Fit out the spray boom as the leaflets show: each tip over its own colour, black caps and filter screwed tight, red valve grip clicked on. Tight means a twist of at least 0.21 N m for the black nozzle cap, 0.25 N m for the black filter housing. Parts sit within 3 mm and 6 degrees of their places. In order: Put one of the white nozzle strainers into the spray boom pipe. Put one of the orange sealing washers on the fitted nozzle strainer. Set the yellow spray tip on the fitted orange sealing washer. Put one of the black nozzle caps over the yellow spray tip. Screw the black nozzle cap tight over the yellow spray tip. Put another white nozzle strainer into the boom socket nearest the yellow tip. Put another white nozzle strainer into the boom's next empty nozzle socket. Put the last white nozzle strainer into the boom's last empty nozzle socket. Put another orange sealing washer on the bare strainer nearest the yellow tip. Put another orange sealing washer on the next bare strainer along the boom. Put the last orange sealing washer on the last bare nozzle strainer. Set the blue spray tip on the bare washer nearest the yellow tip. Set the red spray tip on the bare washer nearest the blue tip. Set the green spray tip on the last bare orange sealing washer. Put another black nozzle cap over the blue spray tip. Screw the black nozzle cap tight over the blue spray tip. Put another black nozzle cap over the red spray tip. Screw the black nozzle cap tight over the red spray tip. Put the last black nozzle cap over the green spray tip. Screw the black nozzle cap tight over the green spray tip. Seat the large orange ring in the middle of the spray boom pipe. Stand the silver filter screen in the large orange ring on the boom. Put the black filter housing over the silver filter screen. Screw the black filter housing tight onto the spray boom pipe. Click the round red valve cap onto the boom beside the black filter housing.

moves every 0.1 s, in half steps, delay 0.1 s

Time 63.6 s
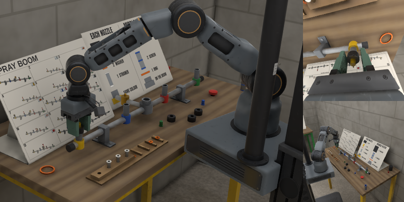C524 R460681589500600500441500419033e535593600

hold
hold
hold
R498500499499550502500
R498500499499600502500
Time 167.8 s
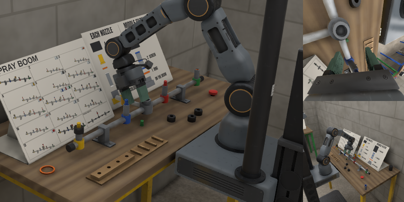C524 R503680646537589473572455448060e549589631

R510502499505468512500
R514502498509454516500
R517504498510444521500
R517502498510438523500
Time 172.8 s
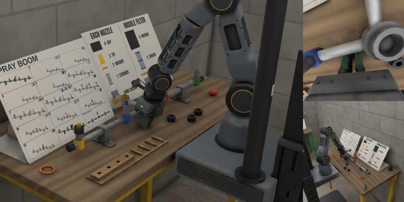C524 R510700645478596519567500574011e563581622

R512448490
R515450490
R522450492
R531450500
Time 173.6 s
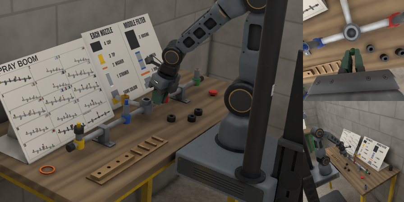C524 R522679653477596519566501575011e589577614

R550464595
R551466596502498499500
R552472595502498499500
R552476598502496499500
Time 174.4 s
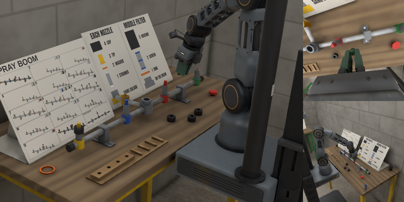C524 R544668693477596517562501579011e586577617

R555504601502496499500
R555506601
R553508599500498500500
R552512595500498500500
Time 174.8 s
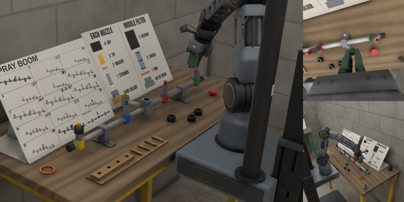C524 R556668715476596517560501580011e584579632

R540522574502498499500
R526530546
R511522522
hold
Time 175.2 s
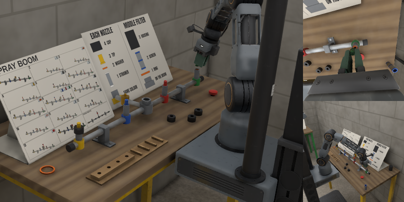C524 R563672728476596517559500581011e584584646

R501502502
hold
hold
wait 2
R500508500
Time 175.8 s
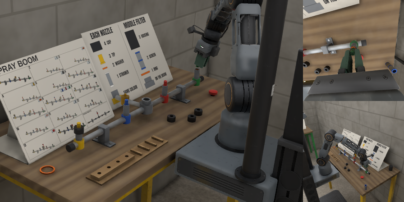C524 R563673729476596517559500581011e584584647

R500516500
R501518502
R501514502
R500510500
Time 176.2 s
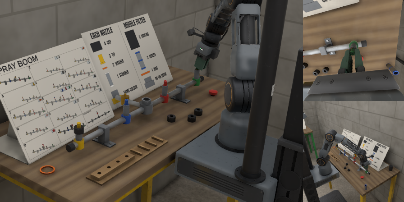C524 R563676729477596517559500581011e584585648

hold
hold
R500502500500500500511
hold
hold
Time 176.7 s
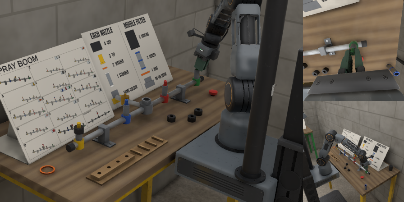C524 R563677729476596517559500581011e584585649

hold
hold
hold
R500472500500500500526
R498450494499500498500
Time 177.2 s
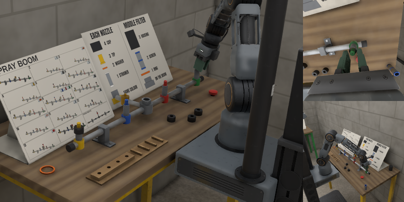C524 R563676729476596517559500581026e584585649

R493460461495500494500
R488490428492500488500
R486512407490500485500
R485526400488500484500
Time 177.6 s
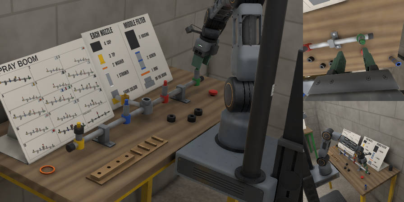C524 R562670718482597514559499581048e584581640

R484534395486500483500
R484536395486500483500
R485534397487500482500
R484534395487500482500
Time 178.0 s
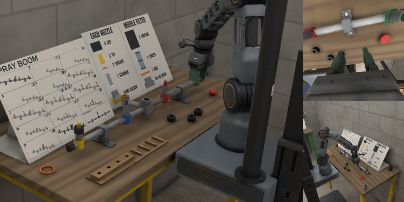C524 R558678696494600504559500581048e583579630

R484534395486500483500
R485534397486500483500
R485534400486500483500
R487534405486498483500
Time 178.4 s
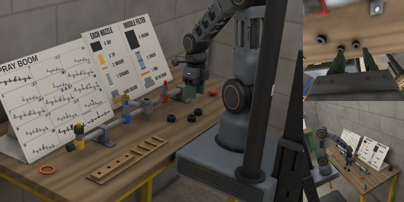C524 R555685673508600495559499581048e583578623

R490540433491500489500
R494544463
R497530484
R499512496
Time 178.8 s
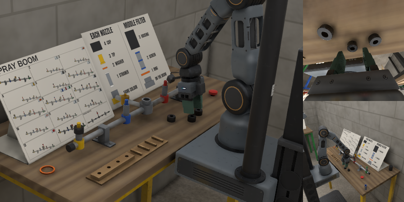C524 R553694661514598490559500581048e580578625

hold
hold
hold
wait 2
R500514500
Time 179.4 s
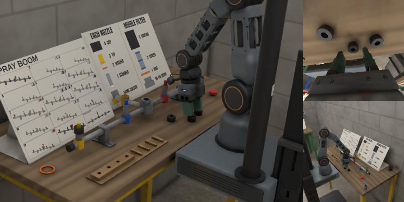C524 R553694661514599490559500581048e579578626

R500526500
R500532500
R501530502
R501518502
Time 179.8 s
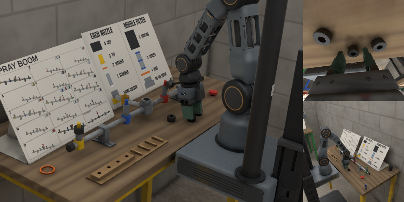C524 R553699661514598490559500581048e576579629

hold
hold
R500500500500500500460
R500500500500500500460
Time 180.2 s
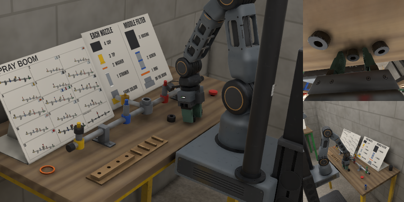C524 R553701661514599490559500581048e574580631

R500500500500500500460
hold
R500500500500498500460
hold
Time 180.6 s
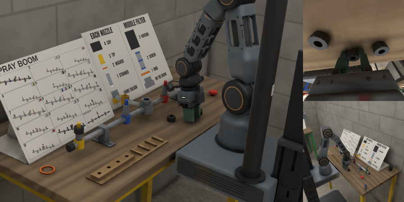C524 R553701661514599490559500581029e574580632

R500500500500500500500
hold
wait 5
R499474498
R492448497
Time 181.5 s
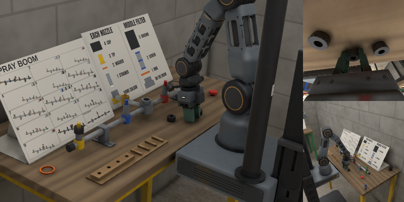C524 R553701661514598490559500581029e574580632

R475434490
R453434482
R431442472499500498500
R418456465
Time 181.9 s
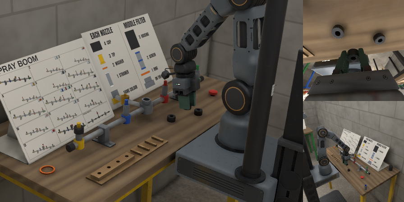C524 R546687658514599490559500581029e581578622

R409464465
R408466463
R409464462
R408464460
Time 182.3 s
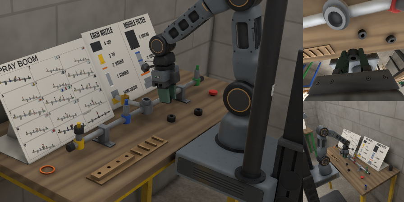C524 R527678650515598490558500581029e578578621

R409466462
R408466463
R408466463
R412470465
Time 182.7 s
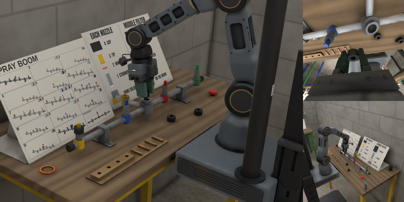C524 R507670642515598490558500581029e570579622

R434490472
R459510483
R479512491
hold
